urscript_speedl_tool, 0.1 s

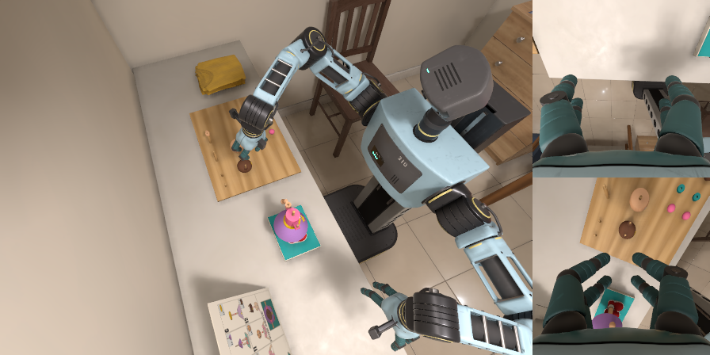R -70 701 467, -17 97 17, 72 0 70, 28, tips 19 -22 131, 19 22 131, -19 22 131, -19 -22 131. L 284 735 -8, 0 100 0, -39 0 92, 112, tips 19 66 131, 19 -66 131, -19 -66 131, -19 66 131. Base. Camera 945, -2 89 46, 100 2 0

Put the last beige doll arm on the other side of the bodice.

speedl(in_tool([0.180, -0.003, 0.149, 0.02, 0.26, 0.00]), a=5) # right
rq_move(191) # right
set_thumb([0.000, 0.000, 0.000]) # right
set_index([0.000, 0.000, 0.000]) # right
set_middle([0.000, 0.000, 0.000]) # right
set_ring([0.000, 0.000, 0.000]) # right
speedl(in_tool([0.000, 0.000, 0.000, 0.00, 0.00, 0.00]), a=5) # left
rq_move(0) # left
set_thumb([0.000, 0.000, 0.000]) # left
set_index([0.000, 0.000, 0.000]) # left
set_middle([0.000, 0.000, 0.000]) # left
set_ring([0.000, 0.000, 0.000]) # left
set_base([0.000, 0.000, 0.00])
